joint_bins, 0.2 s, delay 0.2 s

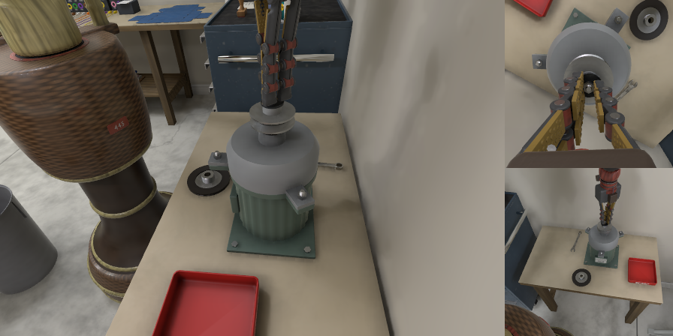R joints -1 24 27 73 0 56 120, 689 10 1016, -1 0 -100, -88 48 1, 12. Torso joints 254. Camera 881 -316 1191, -45 60 -66, 83 55 -6

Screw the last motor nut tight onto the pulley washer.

129 128 128 128 129 128 188 17 128
